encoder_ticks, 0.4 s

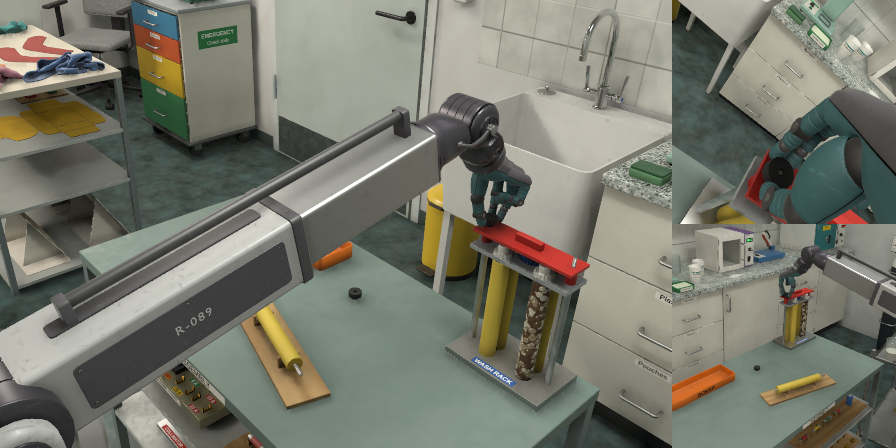R joints -16 101 216 0 -65 -1, 807 236 273, 0 -1 -100, 96 29 0, 20, tips 16 30 121, 23 65 123, 6 66 122, -8 29 69, -16 30 59. Torso joints 687. Base. Camera 147 -568 818, 37 79 -49, 91 -41 2
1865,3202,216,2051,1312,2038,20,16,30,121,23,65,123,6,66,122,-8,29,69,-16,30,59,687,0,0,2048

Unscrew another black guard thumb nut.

1937,3193,270,2397,1144,1402,6,16,43,117,22,59,122,6,60,120,-8,28,64,-17,31,57,687,0,0,2048
